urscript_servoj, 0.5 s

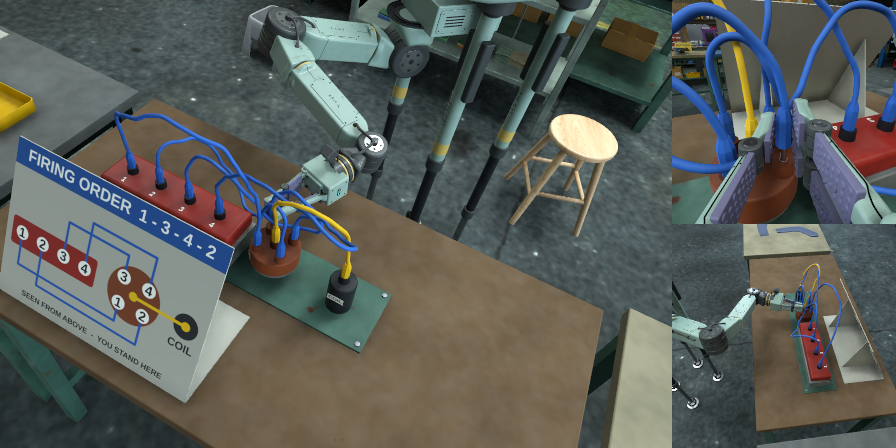R joints 3 105 -98 115 14 -88 -76, 716 447 1002, 93 36 -7, 36 -93 0, 14. Torso joints 593. Base. Camera 940 1063 1742, -33 -56 -76, -92 36 13
servoj([0.0477, 1.8264, -1.7155, 2.0123, 0.2373, -1.5439, -1.3345])
rq_move(224)
set_torso([0.593])
set_base([0.000, 0.000, 0.0000])

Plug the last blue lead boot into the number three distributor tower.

servoj([0.0327, 1.7969, -1.7730, 2.0053, 0.1954, -1.5453, -1.2942])
rq_move(255)
set_base([0.000, 0.000, 0.0002])
